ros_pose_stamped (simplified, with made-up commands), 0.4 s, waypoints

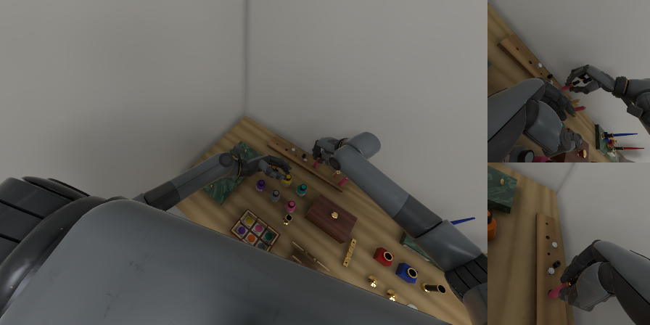R 584 -127 80, -4 -7 -100, 80 60 -8, 6, tips 17 36 123, 24 58 125, 6 59 124, -13 41 59. L 440 -9 143, -17 -99 1, -89 16 43, 32, tips 17 -23 124, 26 -71 124, 6 -71 124, -13 -40 67. Base. Head 20 60. Camera 113 23 728, 47 17 -87, 34 -94 0
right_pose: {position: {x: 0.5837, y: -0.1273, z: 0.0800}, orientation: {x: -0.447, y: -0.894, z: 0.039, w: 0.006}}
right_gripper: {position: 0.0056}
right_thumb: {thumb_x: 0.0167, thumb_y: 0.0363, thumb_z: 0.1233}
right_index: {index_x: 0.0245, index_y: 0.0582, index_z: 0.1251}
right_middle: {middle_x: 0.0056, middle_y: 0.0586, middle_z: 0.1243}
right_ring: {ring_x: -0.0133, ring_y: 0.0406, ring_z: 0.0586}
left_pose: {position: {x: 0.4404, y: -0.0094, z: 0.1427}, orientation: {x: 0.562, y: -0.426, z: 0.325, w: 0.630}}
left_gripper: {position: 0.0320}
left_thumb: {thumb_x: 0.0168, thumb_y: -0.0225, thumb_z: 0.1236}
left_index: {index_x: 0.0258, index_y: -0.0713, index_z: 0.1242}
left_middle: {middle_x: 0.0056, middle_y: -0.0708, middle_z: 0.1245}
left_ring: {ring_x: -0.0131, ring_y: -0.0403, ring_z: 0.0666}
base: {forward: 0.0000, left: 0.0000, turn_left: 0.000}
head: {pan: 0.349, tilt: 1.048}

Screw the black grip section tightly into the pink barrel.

right_pose: {position: {x: 0.5578, y: -0.1169, z: 0.1155}, orientation: {x: -0.348, y: -0.937, z: 0.041, w: -0.004}}
right_gripper: {position: 0.0000}
right_thumb: {thumb_x: 0.0186, thumb_y: 0.0513, thumb_z: 0.1180}
right_index: {index_x: 0.0235, index_y: 0.0495, index_z: 0.1222}
right_middle: {middle_x: 0.0056, middle_y: 0.0515, middle_z: 0.1212}
right_ring: {ring_x: -0.0134, ring_y: 0.0420, ring_z: 0.0565}
left_pose: {position: {x: 0.4407, y: -0.0115, z: 0.1435}, orientation: {x: 0.491, y: -0.510, z: 0.415, w: 0.571}}
left_gripper: {position: 0.0315}
left_thumb: {thumb_x: 0.0168, thumb_y: -0.0228, thumb_z: 0.1241}
left_index: {index_x: 0.0257, index_y: -0.0714, index_z: 0.1242}
left_middle: {middle_x: 0.0056, middle_y: -0.0711, middle_z: 0.1242}
left_ring: {ring_x: -0.0132, ring_y: -0.0403, ring_z: 0.0660}
head: {pan: 0.347, tilt: 1.046}
